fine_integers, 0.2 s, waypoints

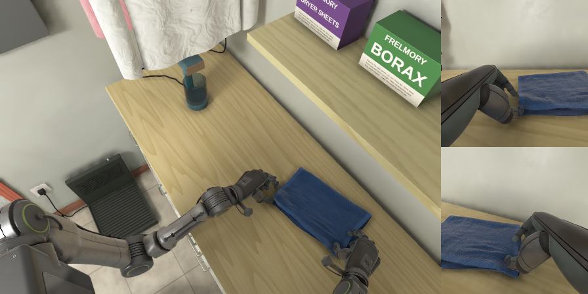R 829 -52 28, 18 51 -84, 96 9 26, 24, tips 18 26 147, 18 85 149, 8 51 88, -12 48 79, -26 47 71. L 727 201 26, 52 -29 -80, -79 -53 -32, 16, tips 18 -32 148, 18 -80 149, 8 -52 88, -12 -48 79, -26 -47 70. Camera 384 -138 1048, 23 49 -84, 87 -49 -5
82880,-5154,2796,-18347,-21615,-7824,2417,1806,2637,14734,1815,8519,14931,766,5149,8832,-1209,4798,7854,-2562,4660,7104,72654,20053,2595,-25421,15188,-9813,1602,1845,-3176,14813,1817,-7955,14941,765,-5161,8824,-1167,-4759,7869,-2570,-4692,7047

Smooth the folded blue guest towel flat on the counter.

82979,-5211,2619,-18375,-21659,-7595,2458,1306,2639,14831,1801,8522,14909,756,5150,8807,-1214,4779,7806,-2535,4662,7119,72553,19891,2395,-26305,15038,-9491,882,1750,-3693,14812,1818,-7393,14942,759,-5175,8850,-1170,-4750,7860,-2559,-4705,6990
